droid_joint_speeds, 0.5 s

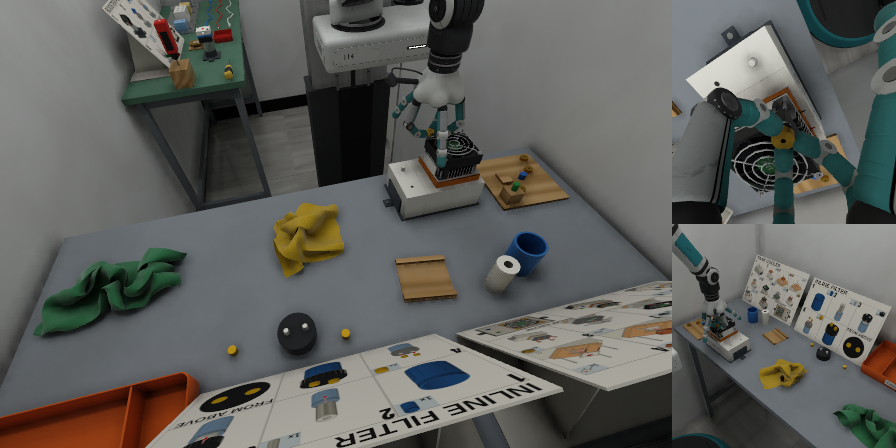R joints -12 12 135 -1 31 -84, 420 76 155, 2 -1 -100, -13 99 -1, 16, tips 0 -15 133, 101 -33 138, 9 13 133, -10 13 133, -102 -33 138. Torso joints 774. Base. Camera 979 -234 578, -64 9 -76, 20 98 -6

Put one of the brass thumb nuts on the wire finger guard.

[0.00, 0.01, 0.03, 0.00, -0.07, 0.00, 0.93, 0.000, 0.000, 0.000, 0.000, 0.000, 0.000, 0.002, 0.001, 0.001, 0.000, 0.000, 0.000, -0.002, 0.000, -0.002, 0.000, 0.000, 0.000, 0.000]
